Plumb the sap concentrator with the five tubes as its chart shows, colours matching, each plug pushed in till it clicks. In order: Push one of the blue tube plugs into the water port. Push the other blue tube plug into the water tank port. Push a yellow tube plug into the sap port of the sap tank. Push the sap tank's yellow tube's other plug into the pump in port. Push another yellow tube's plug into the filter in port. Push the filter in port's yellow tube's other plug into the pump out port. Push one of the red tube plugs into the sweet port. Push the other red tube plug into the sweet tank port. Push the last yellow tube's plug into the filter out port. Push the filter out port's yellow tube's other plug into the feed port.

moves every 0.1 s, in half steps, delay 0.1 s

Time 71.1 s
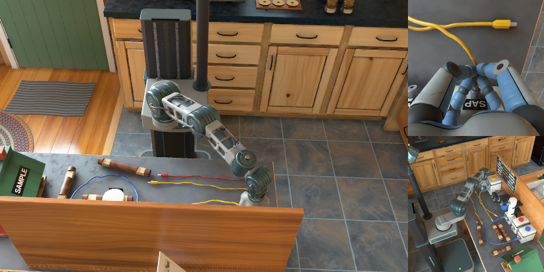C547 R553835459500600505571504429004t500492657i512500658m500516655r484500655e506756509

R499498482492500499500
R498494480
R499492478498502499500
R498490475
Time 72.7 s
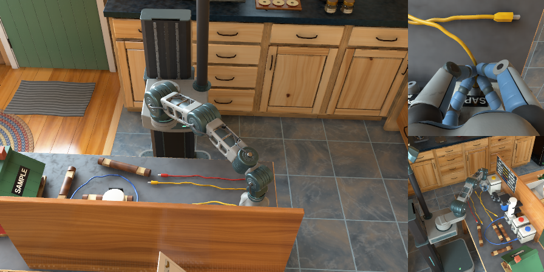C547 R553836458499600500571501429004t500492657i512500658m500516655r484500655e506756511

R499498497t500530478i457500463m500463471r536500472
R498500499t500520485i468500475m500472481r527500481
Rt500499495i492500491m500492495r508500495
Rt500484500i510500499m500508502r492500502
Rt500481502i514500501m500511503r490500503
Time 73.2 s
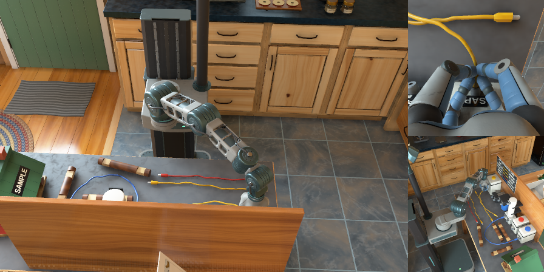C547 R553836458499600500570501429009t500488654i513500655m500517655r483500655e506756511

R496500498t500486503m500512503r489500503
Ri507500501m500507502r491500502
R496492500t500494500i507500500m500506500r491500500
R498478506t500495500r492500500
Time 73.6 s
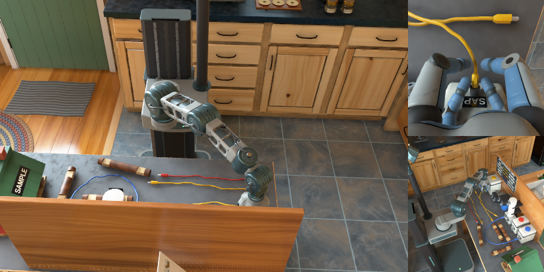C547 R553835459500600501571501429036t500473657i527500657m500528658r472500658e506755511

R494460519503502499500r492500500
R487446540499506497500
R477448562495514496500r501500500e445436546
R461460579494524493500r503500500e426428560
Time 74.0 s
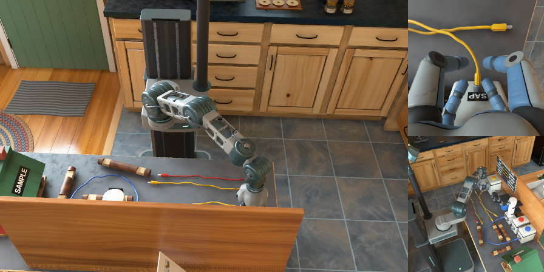C547 R551826466502600499567498425042t500470657i530500657m500530657r466500658e499745516

R440478579492530492500r504500500
R421488562492534492500
R406492536492536494500
R396496514493536495500
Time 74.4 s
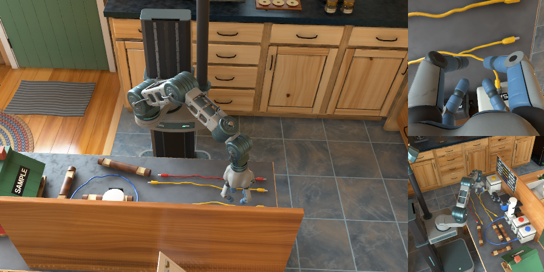C547 R535823479506599491547489412042t500470657i530500657m500531657r469500658e482731529

R391498501494534498500
R390500492494532498500
R390502487494532498500
R391502485494532498500
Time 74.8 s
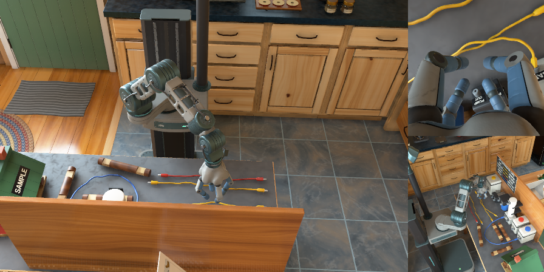C547 R512823478506599485524484404042t500470657i530500657m500531657r469500658e466725535

R391502485494532498500e436492522
R393502486494530498500e441492520
R391502485494530498500e444488519
R393504484494532498500
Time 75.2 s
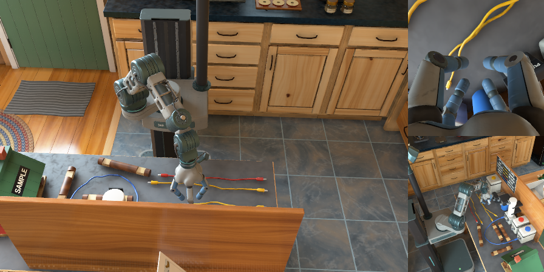C547 R489823474504598480501480402042t500470657i530500657m500531657r469500658e454722540

R393502486494532498500
R390502487494532498500
R393502484493530497500
R400502485493530497500
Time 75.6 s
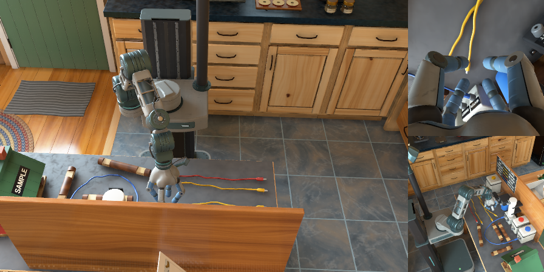C547 R467824471501597475478475406042t500470657i530500657m500531657r469500658e443720543

R415502489494524498500
R440502494498518499500
R466500494498510499500
hold
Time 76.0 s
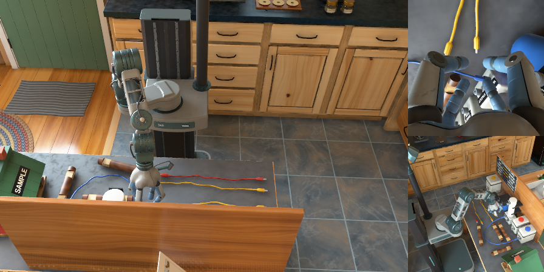C547 R452824469499596472465473410042t500470657i530500657m500531657r469500658e438720544

R498500499
hold
hold
R509508500504500500500t500503499i496500499m500496499r505500499
R518520499509500500500t500511496i484500494m500484494r516500494
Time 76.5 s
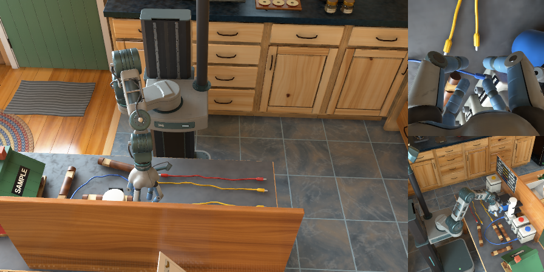C547 R453825469499596473465474410041t500470657i530500657m500530657r470500657e438720543

R530534496516498498500t500504499i493500498m500493498r507500498
R537546494521498496500t500510496i484500493m500484493r516500493
R542554494524498495500t500496502i507500503m500507503r493500503e523542442
R540556493521496496500e523548442
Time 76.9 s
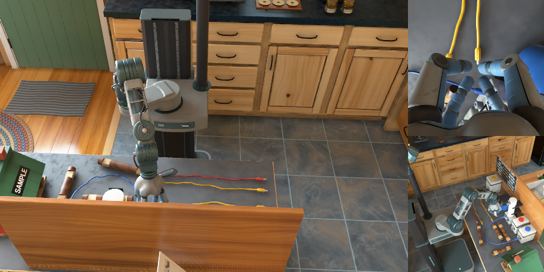C547 R460834468502599487465488407019t500479654i517500653m500517653r483500653e442727533

R530550496514498497500
R518544499508500497500
R509538500
R504528500
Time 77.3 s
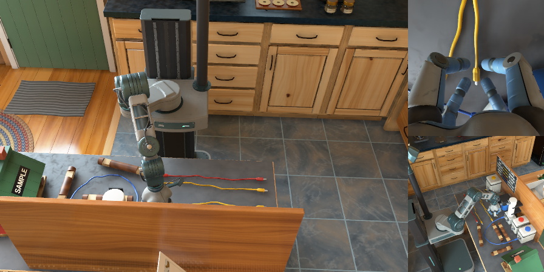C547 R465843468503600494466496406035t500473657i527500657m500527657r473500657e445733525

R502516501
R502504501
hold
Rt500504501i496500501m500496501r504500501
hold
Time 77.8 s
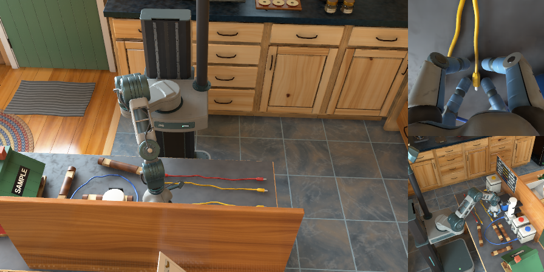C547 R465845468503600494466496406035t500473657i527500657m500527657r473500657e446734525

R500502500t500505500i495500500m500495500r505500500
Rt500506500i494500500m500494500r506500500
Rt500506500i494500500m500494500r505500500
Rt500505500i495500500m500497500r502500500
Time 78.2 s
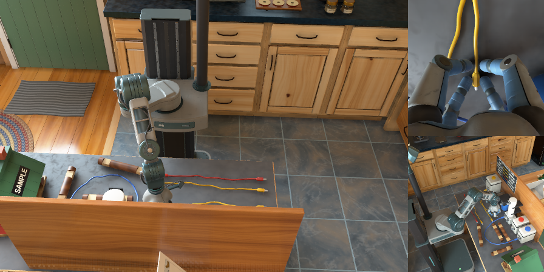C547 R465845468503600494466496406022t500480658i521500658m500522658r479500658e446734525

Rt500506500i494500500m500500499r499500500
Rt500506500i494500500
Rt500506500i494500500
Rt500506500i493500500
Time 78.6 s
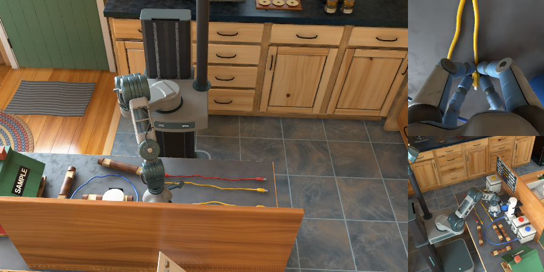C547 R465845468503600494466496406016t500486658i515500658m500522658r478500658e446734525

Rt500507499i492500499
Rt500504499i495500498r502500500
Rt500515491i478500487m500481491r519500491
Rt500527482i462500472m500465479r535500478
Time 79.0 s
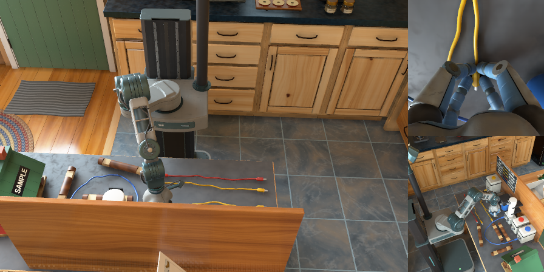C547 R465845468504600494466496406014t500488660i514500660m500521657r479500658e446734525

R498502499t500533476i454500461m500459470r541500469
R499490502t500529480i459500468m500466477r535500476
R499478502t500528481i461500470m500469478r532500478
R500468500t500529480i460500468m500468477r533500477
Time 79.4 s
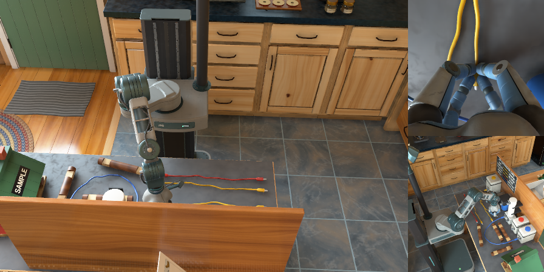C547 R465844468504600494466496406008t500489659i513500659m500515656r484500656e445733526

R498466499i459500468m500467476r534500476
R500478500t500530479i458500466m500466475r535500475
Rt500531478i457500465m500465474r535500474
R500500500i456500464m500464473r536500473
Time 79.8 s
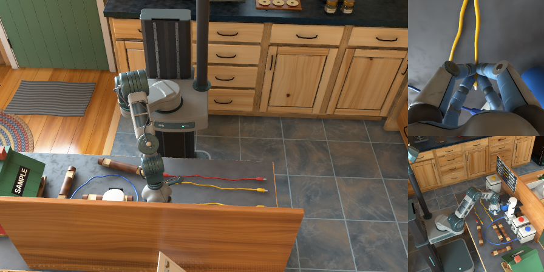C547 R465838468504600494466496406008t500489659i513500659m500515656r484500656e445730527

Rt500532477i456500463m500464472r537500472
Rt500532476i455500461m500463471r538500470
R501492507498498499500t500533475i454500460m500462469
R505480518494496499500r539500469
R514464532486490496500
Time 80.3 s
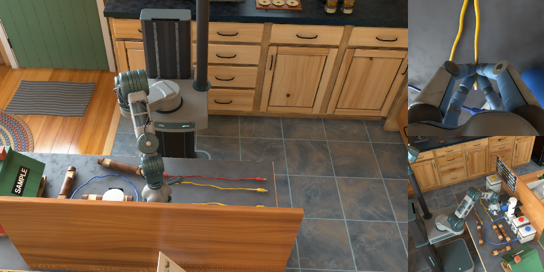C547 R466837469504600493467495406007t500489659i512500659m500515655r484500656e444729530

R527450549481482494500m500462470
R543452556478474495500
R556466552482468497500
R564484543487464499500
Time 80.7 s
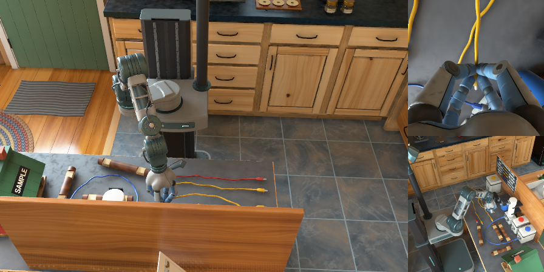C547 R473828479509598480481482403007t500489659i512500659m500515656r484500656e443720545

R568496534494462499500
R571500526496460500500
R573500517495460502500
R573500508496462505500e534510493
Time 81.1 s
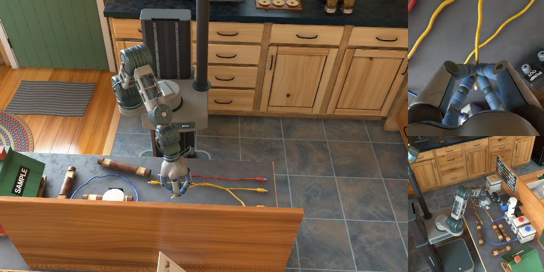C547 R489827486515596478512476404007t500489659i512500659m500515656r484500656e448719547

R573502497498462506500e537514481
R572502485499462506500e539520469
R573502473499462508500
R573504466500462509500
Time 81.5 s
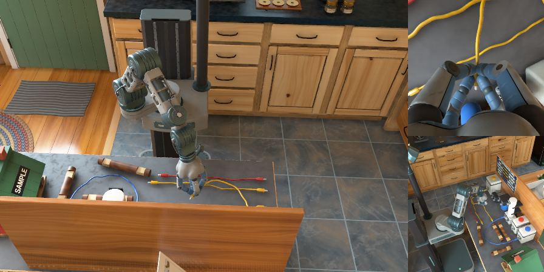C547 R503827484516597481536476410007t500489659i512500658m500515656r484500656e457723541

R573504462502462510500
R563506460506466511500
R550512461510472513500
R534518462515480515500
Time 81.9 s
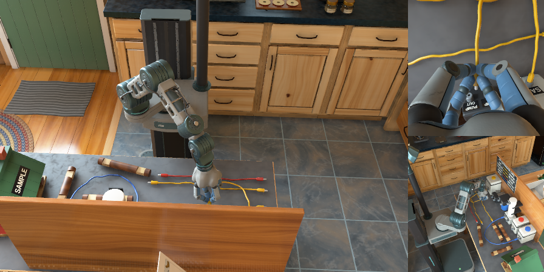C547 R518829475511599489562484423007t500489659i511500658m500515656r484500656e469729530

R520524465520488515500i456500461
R508522471518494514500
R501518478515496511500
R499510487508498506500
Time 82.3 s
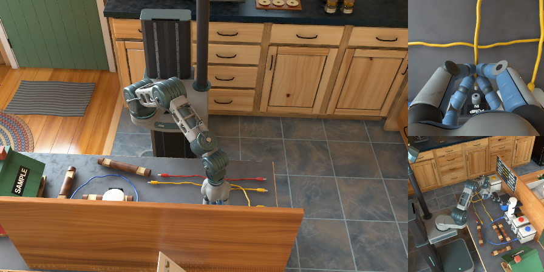C547 R520833469502600503568501427007t500489659i511500658m500515655r484500656e478738519

R500504496503500503500
R500500500
hold
hold
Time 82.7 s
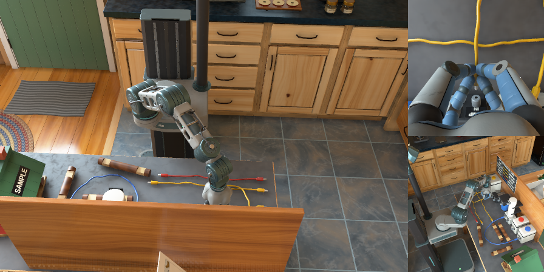C547 R520834469500600505568503427007t500489659i511500658m500515655r484500656e479739518

R500498489500502500500
R500498480501506498500
R500500474
R498502475
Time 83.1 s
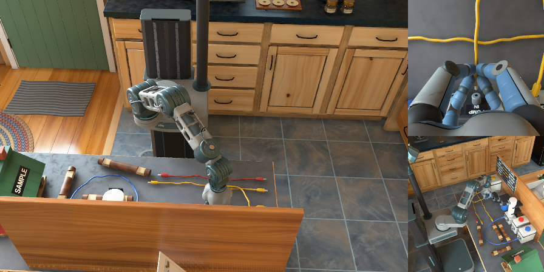C547 R520834466501600505566503425007t500489659i511500658m500515655r484500656e480741515

R500504480
R500506485
R501506487
R500506489
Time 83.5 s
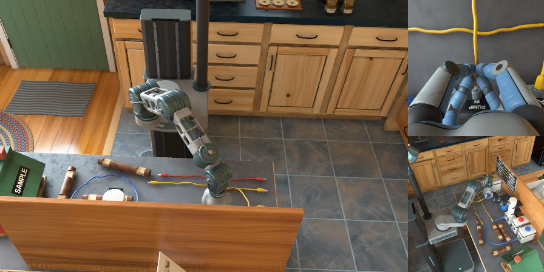C547 R520835462501600505566503425007t500489659i511500658m500515655r484500656e481743513

R498502488
R498500488
hold
hold
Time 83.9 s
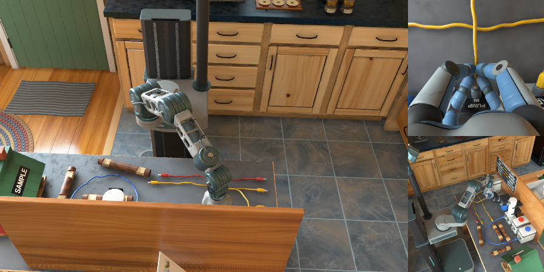C547 R520835460501600505566504425007t500489659i511500658m500515655r484500656e481744512

hold
R500498489
R500498485
R499498482497500501500
R499496482496500500500
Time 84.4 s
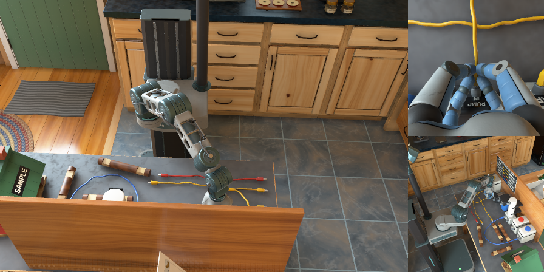C547 R520835459500600506566504425007t500489659i511500658m500515655r484500656e482745511

R500496480
R500494476
R500494476
R500492480
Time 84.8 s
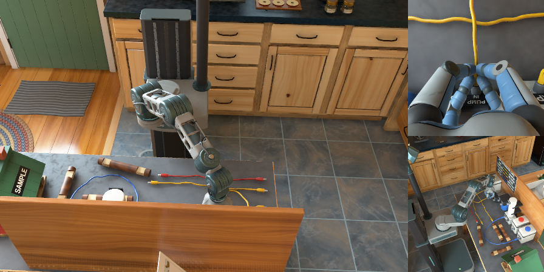C547 R520835458500600506567504426007t500489659i511500658m500515655r484500656e482746510

R501490478
R501488478
R501490478
R501494478
